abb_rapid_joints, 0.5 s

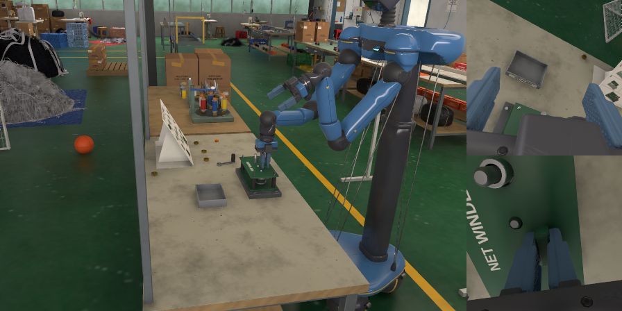R joints -31 45 54 0 -99 -59, 597 97 908, 1 0 -100, -100 -1 -1, 14. L joints 0 32 135 0 -109 18, 601 215 1240, 84 0 -54, 16 -95 25, 94. Torso joints 686. Base. Camera 1076 1708 1621, -18 -91 -37, -98 19 3
T_ROB_R: MoveAbsJ [-31.2,45.0,53.9,-0.2,-98.6,-59.3], vmax, fine, tool0;
T_ROB_R: g_MoveTo 13.7;
T_ROB_L: MoveAbsJ [-0.2,31.8,134.6,-0.3,-109.2,17.6], vmax, fine, tool0;
T_ROB_L: g_MoveTo 94.0;
Set_torso [686.0];
Set_base [0.0,0.0,0.0];

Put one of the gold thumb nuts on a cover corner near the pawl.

T_ROB_R: MoveAbsJ [-31.2,45.5,52.9,-0.4,-98.6,-59.3], vmax, fine, tool0;
T_ROB_R: g_MoveTo 28.7;
T_ROB_L: MoveAbsJ [-0.3,31.7,134.6,-0.4,-109.1,17.6], vmax, fine, tool0;
Set_base [-0.1,-0.2,0.0];
